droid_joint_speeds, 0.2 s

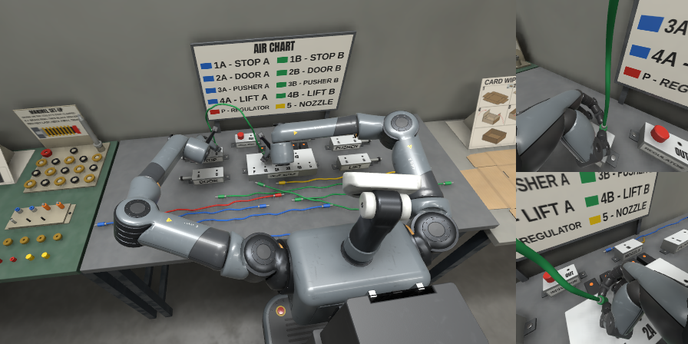R joints 106 31 -89 91 -116 72 -27, 573 129 52, 36 55 -76, 68 -71 -20, 0, tips 10 37 105, 25 55 109, 6 45 63, -14 43 56. L joints 100 95 -109 98 -93 28 -92, 645 318 62, 38 -55 -75, -74 -66 11, 2, tips 17 -33 108, 25 -57 109, 6 -46 63, -14 -43 55. Torso joints 516. Base. Camera -168 231 854, 63 -6 -77, -14 -99 -3

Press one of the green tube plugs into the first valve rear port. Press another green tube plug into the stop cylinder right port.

[0.00, 0.00, 0.00, 0.00, 0.00, 0.00, 0.00, 1.00, 0.008, 0.001, 0.000, 0.000, 0.000, 0.000, 0.000, 0.000, 0.000, 0.000, 0.000, 0.000, 0.00, -0.02, 0.01, -0.05, 0.07, 0.02, -0.07, 1.00, 0.000, 0.000, 0.000, 0.000, 0.000, 0.000, 0.000, 0.000, 0.000, 0.000, 0.000, 0.000, 0.000, 0.000, 0.000, 0.00]
